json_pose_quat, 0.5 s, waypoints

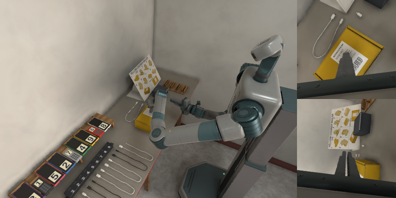R 530 -157 168, 91 -37 -18, -16 7 -98, 6. L 657 -35 95, 36 -21 -91, -74 -66 -14, 0. Base. Camera 253 928 1096, 31 -70 -64, -91 -42 2
{"right": {"position": [0.530, -0.157, 0.168], "rotation": [0.360, -0.425, 0.638, -0.532], "gripper": 0.006}, "left": {"position": [0.657, -0.035, 0.095], "rotation": [0.020, 0.885, -0.413, 0.214], "gripper": 0.000}, "base": [0.000, 0.000, 0.000]}

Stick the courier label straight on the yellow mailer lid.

{"right": {"position": [0.530, -0.156, 0.168], "rotation": [0.358, -0.423, 0.638, -0.534], "gripper": 0.008}, "left": {"position": [0.620, -0.034, 0.086], "rotation": [0.018, 0.887, -0.409, 0.215]}}
